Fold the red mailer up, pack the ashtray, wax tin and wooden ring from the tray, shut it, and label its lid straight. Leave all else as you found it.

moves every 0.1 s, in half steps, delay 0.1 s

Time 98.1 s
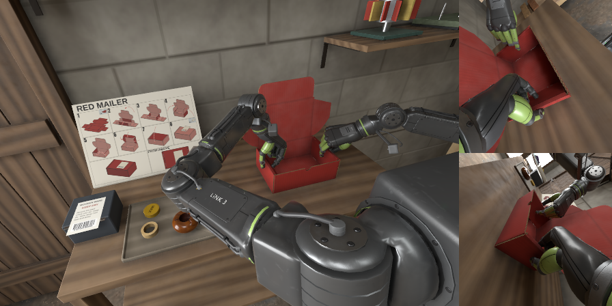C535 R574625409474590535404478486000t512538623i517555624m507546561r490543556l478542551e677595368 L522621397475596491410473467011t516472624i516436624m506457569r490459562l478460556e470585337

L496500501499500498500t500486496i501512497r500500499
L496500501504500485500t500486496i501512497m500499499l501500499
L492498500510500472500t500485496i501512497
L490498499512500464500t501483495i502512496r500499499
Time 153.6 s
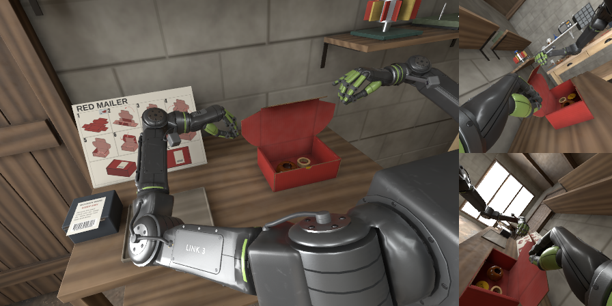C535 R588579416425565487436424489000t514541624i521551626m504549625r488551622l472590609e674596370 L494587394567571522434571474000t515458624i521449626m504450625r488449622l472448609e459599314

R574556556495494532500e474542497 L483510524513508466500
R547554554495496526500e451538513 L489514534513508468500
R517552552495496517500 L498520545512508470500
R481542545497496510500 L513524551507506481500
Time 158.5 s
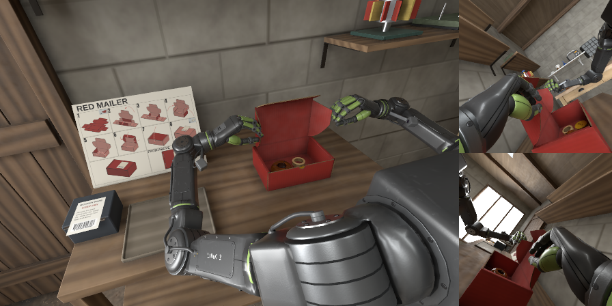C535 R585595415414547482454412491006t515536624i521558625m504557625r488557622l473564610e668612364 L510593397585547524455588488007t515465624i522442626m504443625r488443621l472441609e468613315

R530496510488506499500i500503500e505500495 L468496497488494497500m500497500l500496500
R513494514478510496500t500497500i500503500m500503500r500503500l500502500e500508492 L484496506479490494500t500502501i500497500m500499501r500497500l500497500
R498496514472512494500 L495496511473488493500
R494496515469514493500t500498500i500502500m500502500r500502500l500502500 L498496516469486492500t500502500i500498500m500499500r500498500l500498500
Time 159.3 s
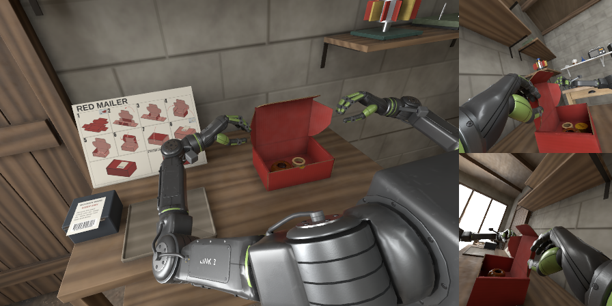C535 R589594422413546480450418529019t515530624i521564625m504564625r487564622l473566609e673611361 L503592401586546522469582451019t514470624i522437625m504436625r488436621l472434609e464611310

R494494515469516493500 L498494516469482492500
R494494515468516495500t500498500i500502500m500502500r500502500l500502500 L500496516470484490500t501502500i500497500m500498500r500498500l500498500e483482487
R493496517468516495500r500502500 L500496516470484490500
R492494514469516493500t501498500i500502500m500502500r500502500l500502500 L500494516469484492500t500502500i500497500m500498500r500498500l500498500
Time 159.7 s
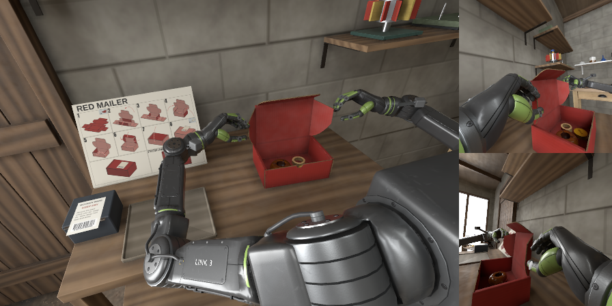C535 R587593425413544479452431554023t514528624i521566625m504566625r487566622l473568609e676608361 L503591405587544521482570431023t515472624i521435625m504434625r488434621l472432609e461608307

R494494515469516493500r500502500l500502500e522468504 L500494516469484492500m500498500
R494494515469516493500t500497500i500502500m500502500r500502500l500503500e521464506 L500494516469484492500t500502500i500498500m500498500r500498500l501498500
R494496515468516495500t500498500l500502500e517466507 L500496516469482492500m500498500
R492496514468516495500t500497500i500502500m500502500r500502500l500502500 L498496516469484492500t500502500i500498500m500498500r500498500l500497500
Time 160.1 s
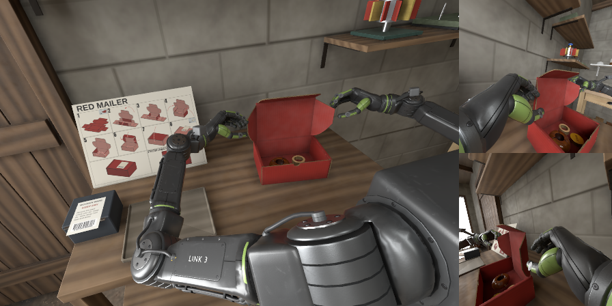C535 R586593429412543479457448574027t515526624i521568625m504568625r487569622l473571609e680601362 L503590409587543521495552415027t515474624i521432625m504432626r488432621l472430609e457602306

R492496514467516493500 L498496516470484490500t500502500r500498500l500498500
R492494514467516493500t500498500i500502500m500502500r500502500l500502500 L500494516468484489500t500503500i500497500m500498500r500498500l500498500
R492494514469516493500 L502496517467484491500i500498500
R494494515469516493500t500498500i500502500m500502500r500502500l500502500 L500496516469484492500t500502500i500497500m500498500r500498500l500498500
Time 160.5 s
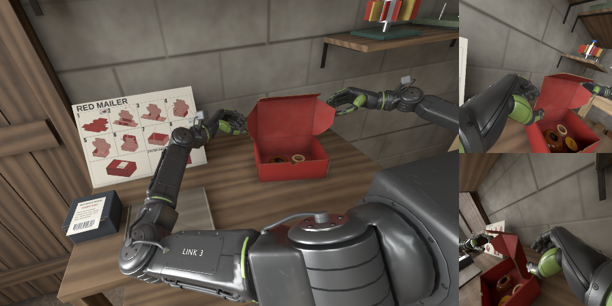C535 R584592433412542479464470589031t515523624i521570625m504570625r487571622l473573609e683592365 L503590413588542521509530405031t515476624i521430625m504430626r488429621l473428609e454595307

R492494514468516495500m500502500 L500494515469484492500
R491494510470516496500i500502500r500502500l500502500 L505494514469484492500t500502500m500498500r500498500l500498500
R484496498476512496500t500499500i500501500r500501500l500501500 L515496506477488494500t500501500
R477496485485508496500 L526498497487492496500
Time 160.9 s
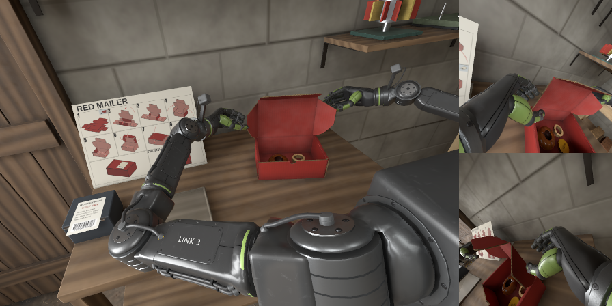C535 R582592436411541480474492596035t515522624i521572625m504572625r487573622l472575609e683585367 L503589417589541522521507403035t515478624i521428625m504428626r488427621l473426609e453588309

R483498487492504498500 L521496493494496498500
L509496496
hold
hold
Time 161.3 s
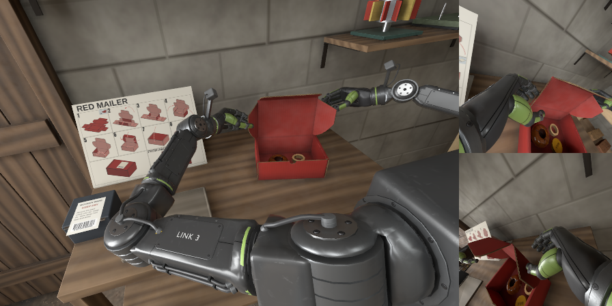C535 R579592434411541480477498597035t515522624i521572625m504572625r487573622l472575609e683583368 L507589416589541523524503403036t515478624i521428625m504427626r487427622l473425609e452587309

hold
hold
R499496496
L501498496
R501498496
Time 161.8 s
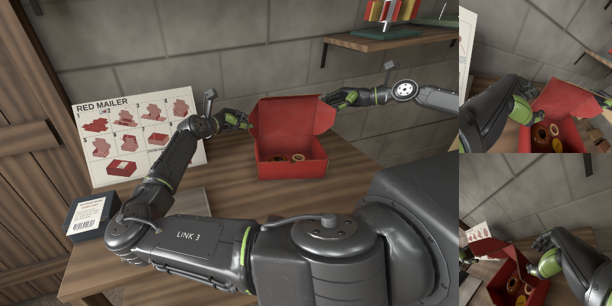C535 R579592434411541480477498597035t515522624i521572625m504572625r487573622l472575609e683583368 L507589416589541523523503403036t515478624i521428625m504427626r487427622l473425609e452587309

hold
hold
hold
R501498498500506500500 L480496513498504499500
R502498499498512499500 L463494529498506499500
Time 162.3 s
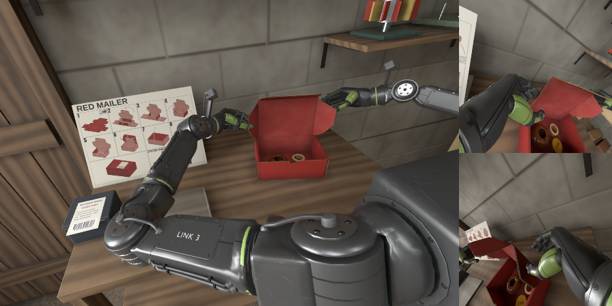C535 R579592434411541481478498598035t515522624i521572625m504572625r487573622l472575609e683583367 L505589417589541521523502403036t515478624i521428625m504427626r488427621l473425609e453587310

R502498499498514499500e509476496 L465494536500508500500e518500540
R504498499500516500500 L478496535500508500500
R504498499500516500500 L495498534500510500500
R503498497498514499500 L507498535499512502500
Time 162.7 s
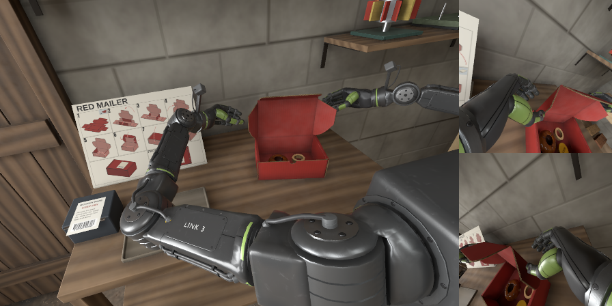C535 R580592434409541491489499599035t515522624i521572625m504572625r487573622l472575609e685578366 L500589425590540515516502401036t515478624i521428625m504427626r488427621l473425609e457588319

R503498497498514499500 L517498536499512502500
R502498499500514500500 L522496533498512499500
R501498498499514502500 L527498530498516499500
R501496496498514501500e501506498 L529498529500516500500
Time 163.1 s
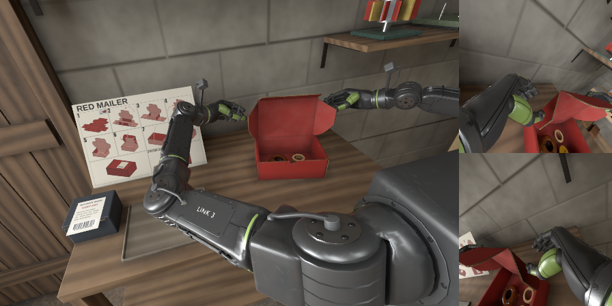C535 R580592435409541500499499600035t515522624i521572625m504572625r487573622l472575609e686579365 L504589432591541505505501400036t515478624i521428625m504427626r488427621l473425609e466586331

R496498493 L529498516500514500500
R491496489 L523498500498512499500
R484498483 L518498488
R481498478 L516496486
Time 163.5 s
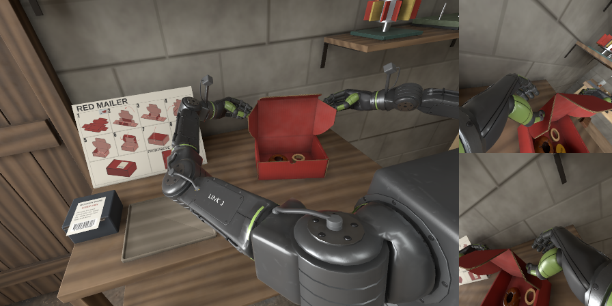C535 R579592433409541503503500600035t515522624i521572625m504572625r487573622l472575609e685580366 L510589434591540497496500400036t514478624i521428625m504427626r488427621l473425609e470585337

R479498478 L516498486
R480496482502502501500 L516498488
R479498486 L515500490t501501500
R476498489500500500500 L517498490
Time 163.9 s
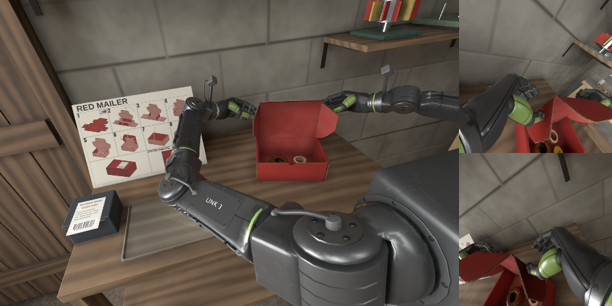C535 R575592430409541504504500600035t514522624i521572625m504572625r487573622l472575609e684582367 L513589432591540497497500400036t514478624i521428625m504427626r488427621l473425609e469586335

R474498491t501499501 L519498493
R474498495t501499500r500498500l500498500 L518498495m500501499r500503500l500502500
R478498496t501505500i500497500m500499500 L518498497t501495500i500502500m500502500
R482498497t501511498i500494499m500497499r500495500l500495500e486500513 L518496497t501490498i500505499m500503499r500505500l500505500
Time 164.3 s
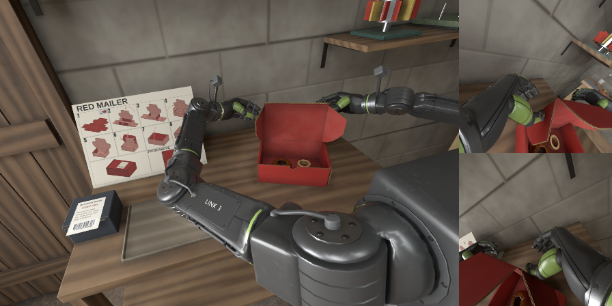C535 R569592429409541503503500600035t515522624i521572625m504572625r487571622l472573609e680584370 L517589431591540497497500400035t515478624i521428625m504428625r488429621l473427609e468587334

R486498498t501516497i500492499m500495499 L518498495t501485497i500507499m500504499
R486498498t499503500i500496500m500495500r500495500l500495500 L516498496t501489498i500506499m500504499r500504500l500505500
R486496498i500498501r500496500 L515496498t501491498i500505499m500504499r500503500
R486498498t499497502i500498501m500497501r500495500l500495500 L515498498t500497500i500503500m500503500r500504500l500504500
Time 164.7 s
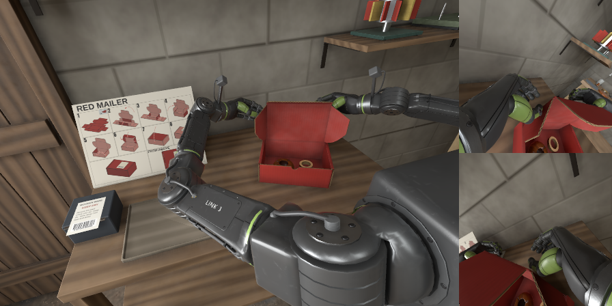C535 R566592429409541503503500600020t515531624i521565625m504567625r487566622l472568609e678585372 L520589431591540497497500400014t516463622i521435624m504433624r488434621l472432609e469588334

R487498501t500501501i500496500m500496500r500496500l500496500 L513498497t500495499i500504500m500504500r500504500l500503500
R487498501t500503500i500494500m500495500r500495500l500494500 L513498499t500499500l500503500
R489498501t500505500i500495500m500495500r500496500 L512498501t500496499i500504499m500504500r500503500l500503500
R491498502i500495500m500495500r500494500l500494500 L512498501t500499500r500503500l500504500
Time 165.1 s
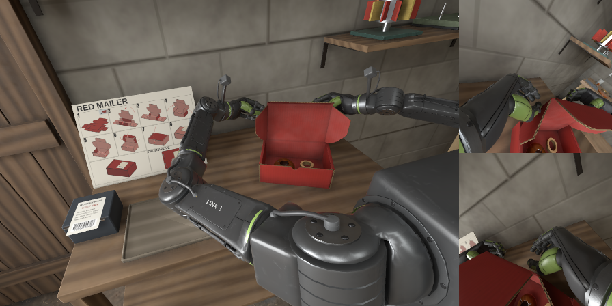C535 R563592429409541503503500600013t515533624i521560626m504562625r487560622l472562609e675585373 L523589431591540497497500400006t516459621i521439624m504437624r488438621l472436609e469588335

R493498502t500504500i500496500m500495500 L510498501t500497499i500503499m500503499r500503500e503492505
R493496502t500504500i500494500m500495500r500494500l500494500 L508496502t500500501i500501500m500502500
R495498503t500504500i500494500m500495500r500494500l501494500 L504496501t500497500i500502500m500502500r500502500l500501500
R498498501t500504500i500494500m500495500 L504498501t500496499i500503500m500502500l500501500
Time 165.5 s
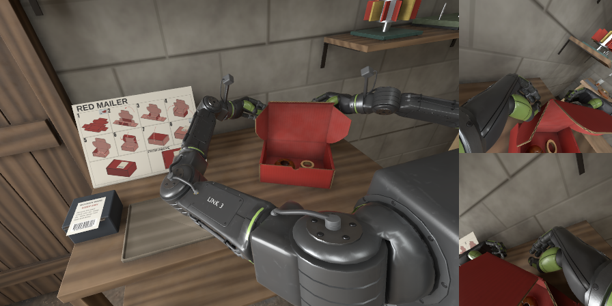C535 R562592430409541503503500600002t515537624i521554626m504556625r487554622l472555610e674585374 L525589432591540497497500400002t516457621i521442623m504440624r488441621l472439609e470587336

R498498499t500505500m500495500 Lt499506503i500498502m500502501r500504500l500505500
Rm500498500 Lt499506504i500499502m500502501r500505500l500505500
R501498498t500506498i500496498m500498499 Li500500502m500503502r500505500l500505500
Rt501511496i499493497m500497498 Lt500500502i500503501m500504501r500505500l501505500
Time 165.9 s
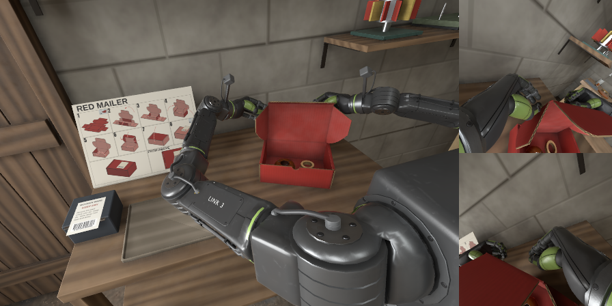C535 R561592431409541503503500600000t515541625i521551626m504551625r487551622l473553609e673586374 L525589432591540497497500400004t515461624i521441625m504442625r488446622l472444609e470587336

Rt501511496 Lt500497501i500505500m500505500
Rt501504499i499497499m500499500 Lt500496500i500506499m500506499
R507498496502500499500 L495498496504502501500t500497499i500503499m500502499
R542498489509494496500t501503499 L469500492513506506500t501491497i500505498m500502499
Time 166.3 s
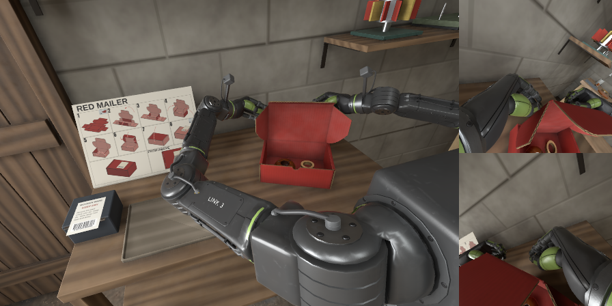C535 R562592430409541503503499600000t514542624i521552626m504550625r487551622l473553609e674585374 L524589432591541497496501400000t515458625i521446625m504448625r488449622l473447609e470587336

R580498481519490493500t501503499i500496499 L442504484523510508500t501485494i499508497m500503498
R595500470525486490500 L437506479528514510500t502483493i499509497m501504498
R589502464528484489500 L450508478530516512500t501493497i500505498m500502499
R575506462528484487500i500497499 L463510477530514512500t501499500i500502500m500500501
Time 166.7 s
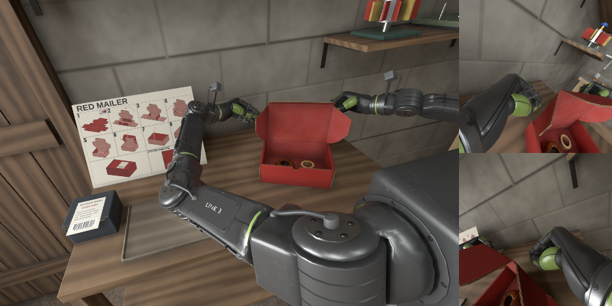C535 R580592425411546502494482598000t514542624i521551626m504550625r487551622l473553609e690580361 L512591429587548497486519403000t515455623i521446625m504449624r488449622l473447609e469590333

R561510461530482488500 L470514475530514510500i500503499
R547512459530482488500 L476516475530514510500i500502499
R536512458528482487500 L480516474528514510500
R525514461524484490500 L486512475525514509500
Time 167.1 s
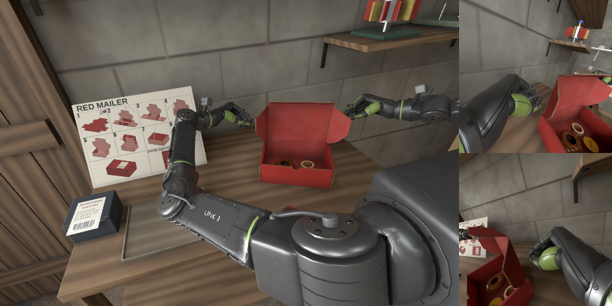C535 R592595417416554502479463590000t515542624i521551626m504550625r487551622l473553609e699573350 L507595424583556500474538411000t515456624i522446625m504449625r488449622l473447609e468594330

R519512470523488492500 L489512480521510508500i499503499
R512512472521488491500e508470488 L490510483519510507500e499506496
R511516468522486489500e508472488 L491514481523512508500e496506493
R511522460528484489500e509486482 L490518476526512509500
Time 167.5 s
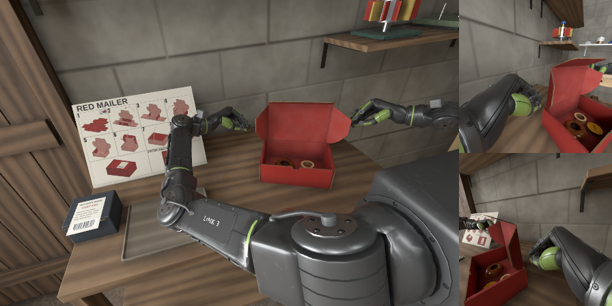C535 R596598411419559504468450581000t515542624i521552626m504550625r487551622l473553609e701567345 L504598420579561503465550421000t515456624i521446625m504448625r488449622l473447609e467596329

R506528454530484488500 L490522475528514512500
R499530452530482488500 L492520475530516512500
R494530455528482487500 L496526476530516510500
R491530458528482487500 L498526477528514510500
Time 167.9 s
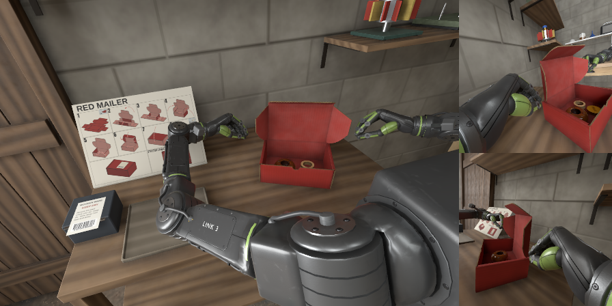C535 R596605401424564508454437563000t515542624i521552626m504550625r487551622l473553609e703568342 L502603415574566509452562438000t515456624i521446625m504448625r488449622l473447609e467599326

R486532459530484488500 L500528477528514510500
R480532459530484488500 L502528478530514510500
R473534462530482488500 L506530479530514510500
R468534464530482488500 L508532479528514512500
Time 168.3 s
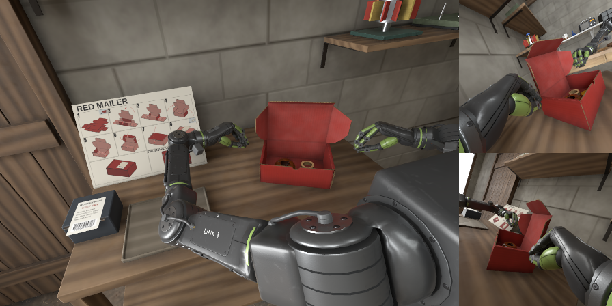C535 R593612393428568514441430541000t515542624i521552626m504550625r487551622l473553609e702570344 L503610411570569517442570458000t515456624i521446625m504448625r488449622l473447609e468603324

R465538470528484487500 L514538481526514511500
R461542475526486488500 L519542483526514509500
R457546490519490493500 L528542487517508507500
R457546507509494496500 L535540493508504502500i500502500
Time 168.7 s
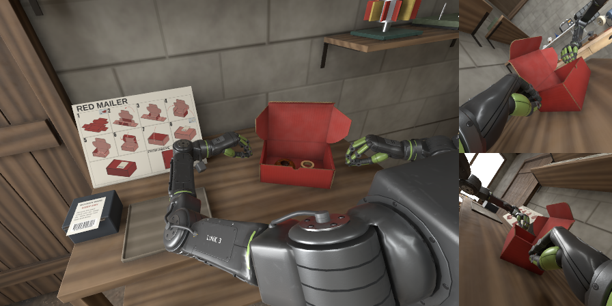C535 R585622389432571520433429522000t515542624i521552626m504550625r487551622l473553609e697574352 L507619409567571523434571476000t515456624i521446625m504448625r488449622l473447609e470608322

R468532512e472518540 L528528497
R484514506e482510522 L517512498m500501499
R489502501e491504512 L513500497i500503499
R487500501 L514498494
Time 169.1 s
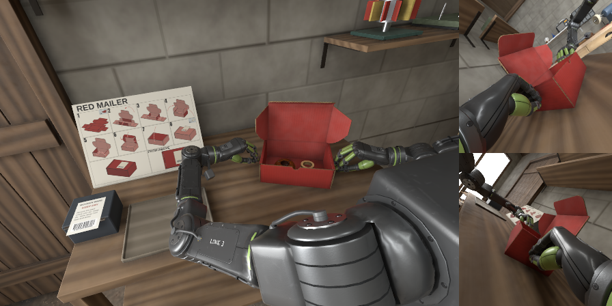C535 R580627391432571520432429520000t515542624i521552626m504550625r487551622l473553609e693577358 L512623409567571523433571477000t515456624i521446626m504449625r488449622l473447609e471611322

R483498502 L517498492t501497499i500503499
R479498502 L519498493
R483498502 L516500494t500497499
L514502495e498498499
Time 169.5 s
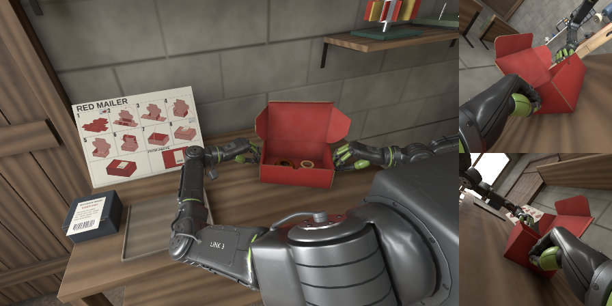C535 R577626392432571521432429521000t514540625i521549625m504546623r487551622l473553609e691578360 L514623408567571524433571476000t514459625i521451624m504449625r488449622l473447609e471612320

R490500506500496500500 L512504493500498500500i501497501
R492500514500490500500 L509504490500494500500i501496501
R495500526502484501500t500505498i500501500 L509504484498486499500t502495498
R497500534500478500500 L510504480498480499500i501495502
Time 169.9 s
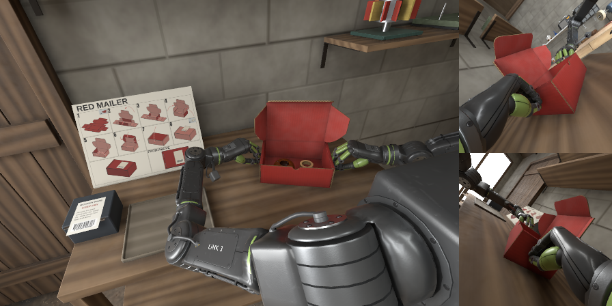C535 R577626395431570517432429516000t514539625i521548625m504545623r487551622l473553609e689575363 L513623407565571528435571472000t513460625i521453623m504449625r488449622l473447609e469613316

R497500543500472500500 L511504474500476500500t502495498
R495500546501468498500e446466552 L512504472500472500500i501494502
R493498548501466498500t500505498e443478549 L514502473500470500500
R492498545499468498500e442492546 L516502473500470500500t501495498
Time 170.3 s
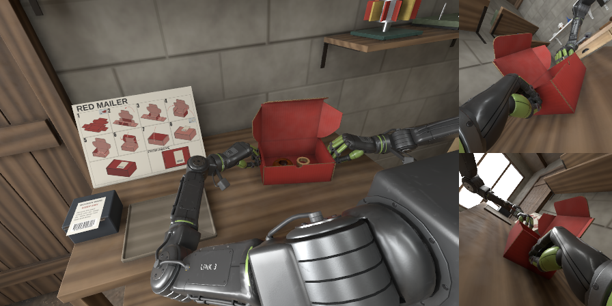C535 R578627404428570502430428501000t514539624i521549625m504545622r487551622l473553609e680568372 L513623403557571541442570459000t513460624i521453623m504449624r488449622l473447609e464615302

R490498543499470498500i501501500e442504544 L517502476501472498500
R489498539501472498500e442512538 L518502478501474498500i501494502
R488500528501476498500i501502500e448514531 L517502482501480498500
R489498518501482498500t500504499e461514522 L514502485500486500500
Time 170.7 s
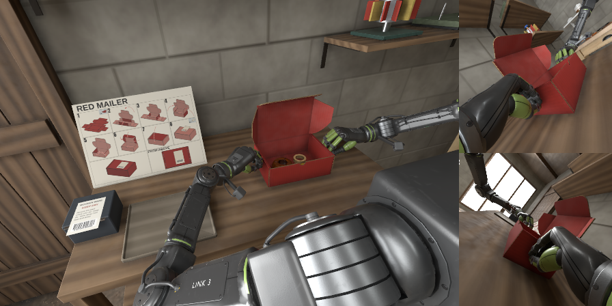C535 R578627413430570489431429488000t514539624i522549624m504545622r487551622l473553609e669569379 L514623399548571552451571449000t513460624i521453623m504449624r488449622l473447609e460614291

R490500506 L512500493t501496499
Ri500501501 L511500497i501493503
R493500494498498499500
hold
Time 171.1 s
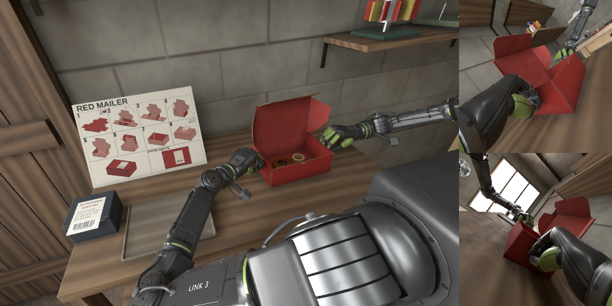C535 R577627414430570486431429486000t514539624i522549624m504545622r487551622l473553609e667570380 L515623398546571553452571447000t512461624i521453623m504449624r488449622l473447609e460613290

hold
R507496498 L497498495499500498500
R520494503t500502499i500503501m499507503r500501500l499501500 L484496491t501498499i502491503m500499501r500499500l499498500
R525488507494502498500t500498499i501506501m499509502r500504500l499505500 L475490491497498497500t501503500i502491502m500496501r500496500l499495500
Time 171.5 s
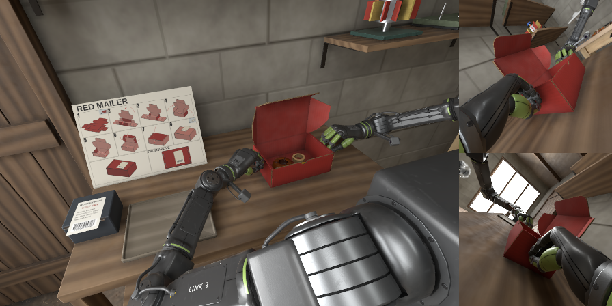C535 R579626415430570485431429485000t515540624i522551625m504549624r487551622l473553609e668570380 L513623398547571553453571447000t513459623i522447625m504449625r488449622l473447609e459613289

R525484507490506499500t500493500i500510501m500509501r500508500l499508500 L477488492493498494500t500510501i500491501m500492501r500492500l500494500
R525478509482512499500t500491500i500510500m500509500r500508500l499508500 L479480494491496489500t500510501m500492500r500492500l500493500
R526472511475516499500t500493501m501507500r500507500l500507500e527502485 L476476496485492486500t501508500i499495500m500493500r500493500l500493500
R525468513471518500500t500495501i499505500m500506501r500505500l501505500 L474470495480490482500t501504500i499497500m500495500r500495500l500494500
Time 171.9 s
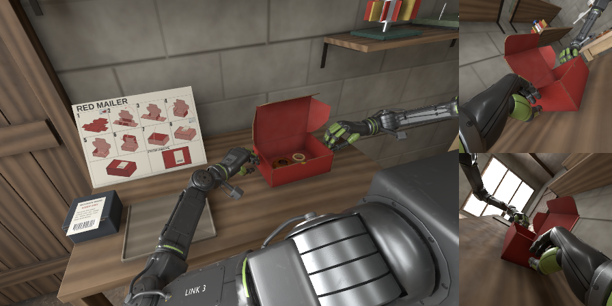C535 R584622417430569482430428500013t514533624i522561626m504560625r487560622l471562609e672569378 L508619396551571549460570440014t513468624i522438626m504441625r488440621l472439609e457610287

R525468513469518500500t500495501i499505500m500506501r500506500l501506500 L474468497479490478500t501504500i500496500m500495500r500494500l500493500
R520464516469518500500m500504500 L473466499479490478500i500497500r500496500
R518466517469520500500t501496500i500504500m500504500r500505500l500505500 L474468503477490477500t500504500i500496499m500495500r500495500l500495500e481464501
R516468519469520498500 L475468508477490477500
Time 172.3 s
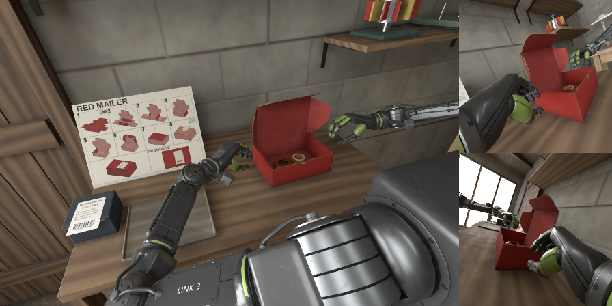C535 R589615421427564476432432527023t514528624i521566626m504565625r487566622l472568609e677567374 L503613396559569541477564427022t514472624i522434626m504435625r488434621l472432609e453603286

R513468520469520498500t501496500i500503500m500504500r500504500l500504500e518494486 L476468510479488480500t501504500i500496500m500495500r500496500l500496500
R511468522469520500500e513494489 L480468513479488480500i499497500r500497500
R509470521469520500500t500496500i500504500m500504500r500504500l500504500 L481468516479490478500t501504500i499496500m500496500r500496500l500496500
R504470522471520500500 L481470517477490477500
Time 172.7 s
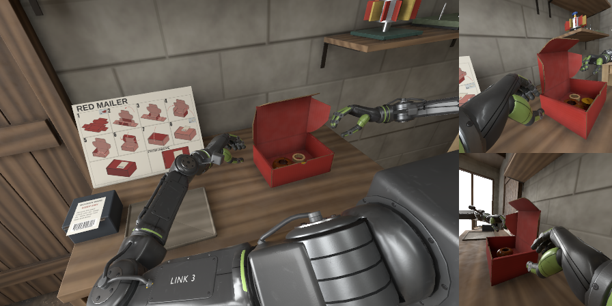C535 R591608426424559473437442552030t515524624i521569626m504569625r487570622l472572609e680564372 L498606399568565536493554416031t515476624i521430625m504430625r487430622l472428609e451597289

R504470524471520500500t500496500i500504500m500504500r500504500l500504500 L481470517477490477500t500504500i500496500m500496500r500496500l500496500
R504470524469518500500 L482468520479490480500
R502468523469518500500t500496500i500504500m500504500r500504500l500504500e506490493 L486470521479490480500t500504500i500496500m500496500r500496500l500495500
R500470523469520500500 L490470522479488478500r500497500
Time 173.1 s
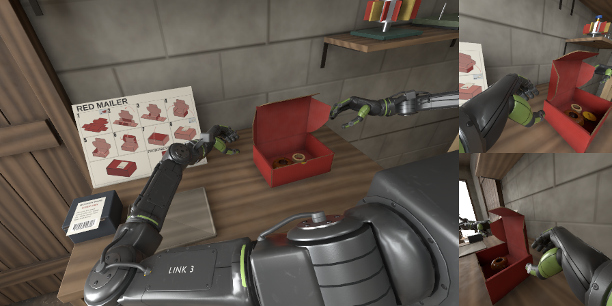C535 R591602431420552471446456572038t515520624i521574626m504574626r487574622l472576610e681561371 L495600404575558530507539408039t515480624i521426625m504426625r487426622l472424609e450593293

R496472522469520500500t500496500i500504500m500504500r500504500l500504500 L494472521479488478500t500505500i500496500m500496500r500496500l500496500
R490472522469520498500 L500472523477488479500r500497500
R482474522471520498500t500495500i500504500m500504500r500504500l500504500e488478507 L508474525477490479500t500504500i500496500m500496500r500496500l500496500
R473474524471520500500e483480510 L519476528481490480500
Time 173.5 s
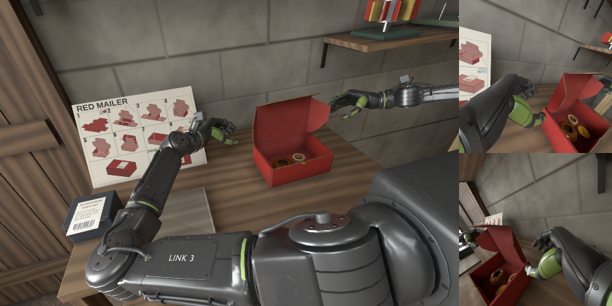C535 R589596437416547472458475587046t515516624i521578626m504578626r487578622l472580610e680556371 L495594409582550528520520404047t515485624i521422625m504422625r487422622l472419609e450589298

R465476521471518500500t500496500i500504500m500504500r500504500l500504500 L529480529483490481500t500504500i500496500m500496500r500496500l500496500
R457478519471518498500t500497500 L534482528483490481500
R458482517475516499500 L534484526484492483500
R474488512485510500500 L521488514490496491500
